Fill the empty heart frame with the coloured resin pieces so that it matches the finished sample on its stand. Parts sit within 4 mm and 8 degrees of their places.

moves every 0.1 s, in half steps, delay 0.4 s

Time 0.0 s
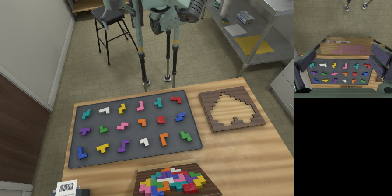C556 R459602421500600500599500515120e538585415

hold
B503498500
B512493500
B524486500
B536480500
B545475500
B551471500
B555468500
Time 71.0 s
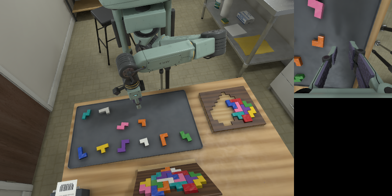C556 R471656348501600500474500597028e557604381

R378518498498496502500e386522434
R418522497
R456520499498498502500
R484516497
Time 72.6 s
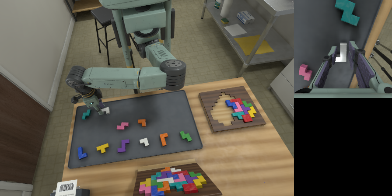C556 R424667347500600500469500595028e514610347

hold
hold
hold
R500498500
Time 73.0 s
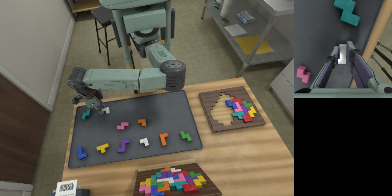C556 R424669347500600500469500595017e514610347

R500488500
R502476500
R510466500
R526462499
R562462496500502500500
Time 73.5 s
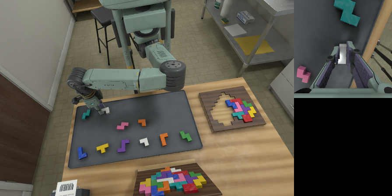C556 R424668347500600500469500595016e514610347

R598466497
R628474496500504500500
R640482497502506498500e622526566
R644492497502506498500e618540574
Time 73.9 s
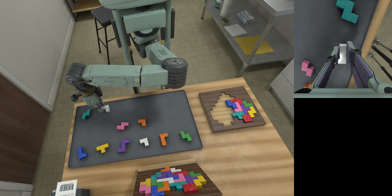C556 R426662347500600500469500595016e516608349

R648498497e613524596
R648502497500504498500e604508615
R648500497500506498500e592490631
R646500497502506498500e576500627
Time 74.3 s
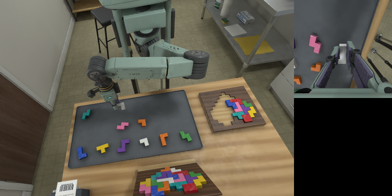C556 R451656346499600500472500596016e539610360

R648500497502506498500e560496628
R650502495500506498500e546494628
R650500495e532488621
R648500495500504498500e523502601
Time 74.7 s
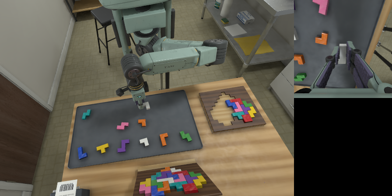C556 R482656345499600499475500597016e562613383

R650502495500506498500e513496592
R648502495500506498500e508498576
R648500495500504498500e506508558
R650504495500504498500e500498548
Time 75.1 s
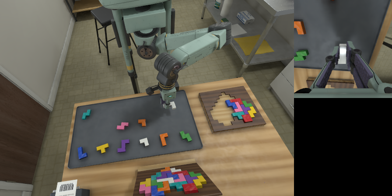C556 R512656344499600500479500598016e573613409

R648510497500506498500e497490536
R634512496
R616516496498504498500
R578520497
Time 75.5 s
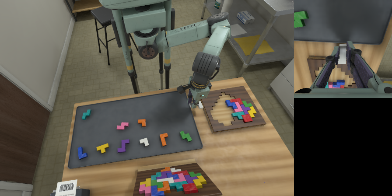C556 R543656343499600500483500598016e575614425

R546520497500502498500
R518514497
R504510498
hold
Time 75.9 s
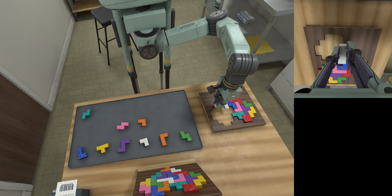C556 R571658342499600500486500599016e576615431

R500502500
hold
hold
hold
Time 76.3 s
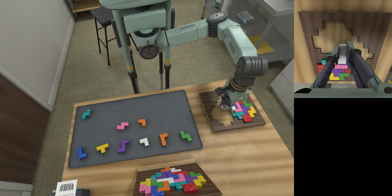C556 R577661342500600500487500599016e576617431

R504502498500500502500
R506506494500500504500
R506508496500500504500
R502510498
R500510500
R500512500
